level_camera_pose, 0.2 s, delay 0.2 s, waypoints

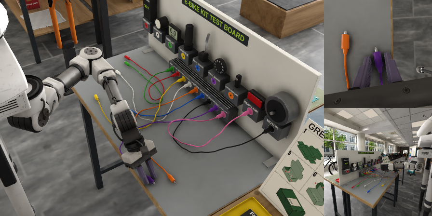R -43 1020 779, 35 86 -37, -72 -1 -69, 25. Base. Camera 1036, 0 67 75, 100 0 0
R489755445535586463428499431025 B500500500

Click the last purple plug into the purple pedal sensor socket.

R489756445535586463428500431000
